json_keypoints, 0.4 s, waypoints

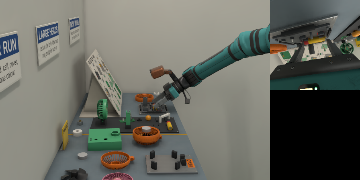R 770 -241 40, 67 42 -61, -53 85 0, 74. Base. Camera 77 1109 509, 50 -83 -26, -86 -52 1
{"arm": {"points": [689.6, -291.3, 113.3, 795.3, -281.0, 40.4, 745.6, -201.2, 40.2]}, "base": [0.0, 0.0, 0.000]}

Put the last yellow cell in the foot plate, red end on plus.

{"arm": {"points": [688.0, -290.0, 123.1, 795.0, -281.7, 50.1, 742.7, -197.8, 49.9]}, "base": [-0.1, 0.0, 0.000]}
